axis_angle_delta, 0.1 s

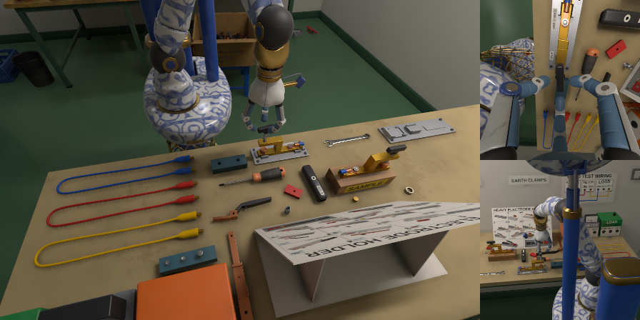R 361 239 144, 0 0 -100, 92 -39 0, 37, tips 0 -27 147, 23 13 147, -23 14 146. Base. Camera 812 67 583, -61 14 -78, 22 98 1

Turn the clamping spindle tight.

position: 0.7 0.1 0.8; rotation: -0.01 -0.01 1.00 31.0; gripper: 3.7; thumb: 0.0 0.1 0.0; index: 0.0 0.0 0.0; middle: 0.0 0.0 0.0
base: 0.0 0.0 0.0
